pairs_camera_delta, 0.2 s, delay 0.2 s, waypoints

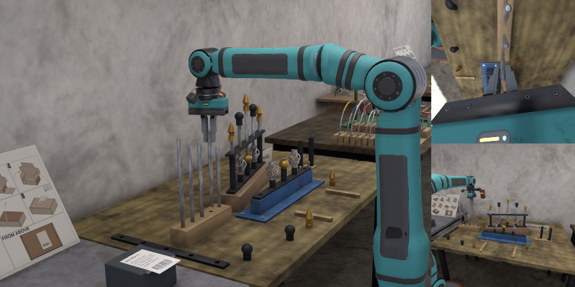R -18 -17 1651, 3 97 23, -95 -4 31, 11. Base. Camera 1410, -3 -97 -23

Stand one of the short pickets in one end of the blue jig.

position x=+45 y=-39 z=-9 rotation rx=+0.1 ry=-0.3 rz=+0.1 grip=-11 | base forward=+0 left=+0 turn_left=+0.0
